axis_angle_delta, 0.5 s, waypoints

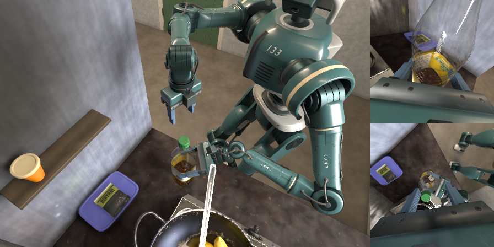R 429 125 356, -1 1 -100, -91 -41 1, 64. L 446 188 146, 93 -15 -35, -16 -99 0, 81. Camera 544 565 896, -17 -59 -79, -97 26 2

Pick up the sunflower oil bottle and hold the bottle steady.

right position: 0.0 0.0 0.0
left position: -0.8 -6.1 0.3; rotation: -0.01 -0.06 -1.00 5.6; gripper: 7.3
